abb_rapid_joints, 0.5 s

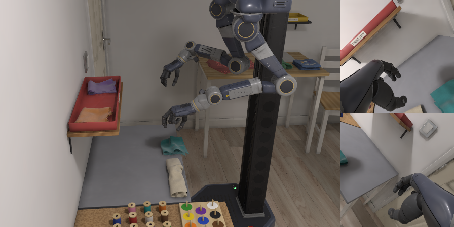R joints 45 -21 -4 114 44 -75 -72, 344 -243 203, 19 8 -98, 89 41 20, 39, tips 15 20 124, 24 74 125, 6 74 125, -10 41 66, -22 39 59. L joints -12 -34 10 110 9 -19 -3, 372 207 176, 34 -2 -94, -94 6 -34, 46, tips 15 -17 124, 24 -77 125, 6 -77 125, -10 -40 66, -21 -39 60. Torso joints 760. Base. Camera 515 1616 942, -8 -89 -44, -100 9 0
T_ROB_R: MoveAbsJ [45.5,-21.2,-3.7,114.1,44.4,-74.8,-72.3], vmax, fine, tool0;
T_ROB_R: g_MoveTo 39.2;
T_ROB_R: Set_thumb [14.7,19.9,124.4];
T_ROB_R: Set_index [24.2,74.0,125.5];
T_ROB_R: Set_middle [6.2,74.2,125.2];
T_ROB_R: Set_ring [-9.8,40.5,66.3];
T_ROB_R: Set_little [-21.6,38.7,59.4];
T_ROB_L: MoveAbsJ [-12.4,-34.0,10.4,110.0,8.5,-19.4,-3.0], vmax, fine, tool0;
T_ROB_L: g_MoveTo 45.6;
T_ROB_L: Set_thumb [14.8,-16.7,124.4];
T_ROB_L: Set_index [23.7,-77.2,125.4];
T_ROB_L: Set_middle [6.5,-77.3,125.2];
T_ROB_L: Set_ring [-9.7,-40.3,65.9];
T_ROB_L: Set_little [-21.3,-39.3,59.5];
Set_torso [759.7];
Set_base [0.0,0.0,0.0];

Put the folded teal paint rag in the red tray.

T_ROB_R: g_MoveTo 39.4;
T_ROB_R: Set_thumb [14.8,20.0,124.4];
T_ROB_R: Set_index [24.2,74.0,125.4];
T_ROB_R: Set_middle [6.1,73.8,125.1];
T_ROB_R: Set_ring [-9.8,40.6,66.0];
T_ROB_R: Set_little [-21.4,38.7,59.4];
T_ROB_L: MoveAbsJ [3.6,-37.9,-7.0,90.4,0.9,12.6,-5.5], vmax, fine, tool0;
T_ROB_L: g_MoveTo 48.1;
T_ROB_L: Set_thumb [14.7,-15.1,124.4];
T_ROB_L: Set_index [23.7,-77.4,125.4];
T_ROB_L: Set_middle [6.5,-77.5,125.2];
T_ROB_L: Set_ring [-9.8,-40.0,65.7];
T_ROB_L: Set_little [-21.2,-39.3,59.6];
Set_base [0.1,-0.1,0.0];
